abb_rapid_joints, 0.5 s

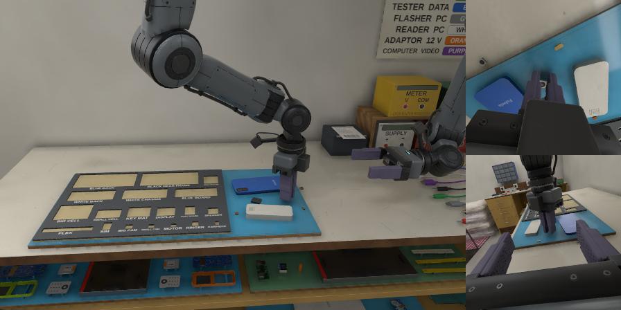R joints -14 35 -47 46 -57 75 136, 86 -206 115, 37 93 0, 93 -37 0, 94. L joints 12 11 -81 77 -33 -64 -37, 162 -33 31, 0 -1 -100, -52 85 -1, 12. Torso joints 692. Base. Camera -499 472 499, 81 -42 -40, -46 -89 1
T_ROB_R: MoveAbsJ [-14.0,35.1,-47.4,46.4,-56.9,75.4,135.7], vmax, fine, tool0;
T_ROB_R: g_MoveTo 94.0;
T_ROB_L: MoveAbsJ [12.2,10.6,-81.1,76.5,-32.7,-63.7,-37.5], vmax, fine, tool0;
T_ROB_L: g_MoveTo 12.2;
Set_torso [692.2];
Set_base [0.0,0.0,0.0];

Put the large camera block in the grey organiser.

T_ROB_L: MoveAbsJ [10.0,19.7,-76.7,86.0,-34.8,-64.6,-34.0], vmax, fine, tool0;
T_ROB_L: g_MoveTo 9.4;
